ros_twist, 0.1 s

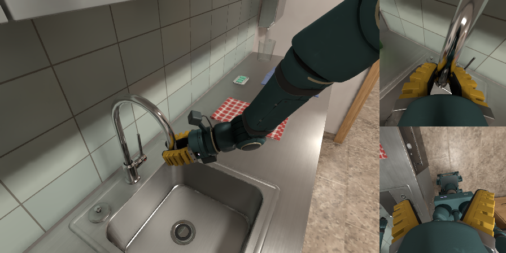R 461 58 1370, 0 0 -100, 0 -100 0, 87. L 122 683 1136, -40 83 -38, 90 43 0, 19. Camera -178 431 1509, 67 43 -61, 52 -85 -2

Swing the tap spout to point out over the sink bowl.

right_twist: {linear: {x: 0.000, y: 0.000, z: 0.000}, angular: {x: 0.00, y: 0.00, z: 0.00}}
right_gripper: {position: 0.087}
left_twist: {linear: {x: -0.005, y: 0.005, z: -0.008}, angular: {x: 0.00, y: 0.00, z: 0.00}}
left_gripper: {position: 0.050}
